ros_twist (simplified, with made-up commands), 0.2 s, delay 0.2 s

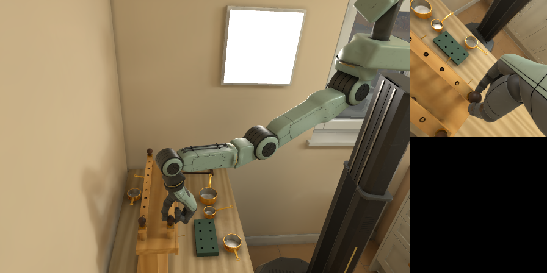R 700 333 351, 42 13 -90, -85 -29 -44, 13, tips 19 33 149, 20 78 150, 8 52 90, -13 48 80. Base. Camera 571 1096 1147, 3 -86 -51, -100 -7 5

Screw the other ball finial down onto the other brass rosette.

twist: {linear: {x: 0.002, y: 0.000, z: -0.002}, angular: {x: 0.00, y: 0.00, z: -0.34}}
gripper: {position: 0.000}
thumb: {thumb_x: 0.006, thumb_y: 0.027, thumb_z: -0.013}
index: {index_x: 0.008, index_y: -0.026, index_z: -0.017}
middle: {middle_x: 0.000, middle_y: 0.004, middle_z: -0.012}
ring: {ring_x: 0.000, ring_y: 0.003, ring_z: -0.008}
cmd_vel: {linear: {x: 0.000, y: 0.000}, angular: {z: 0.00}}
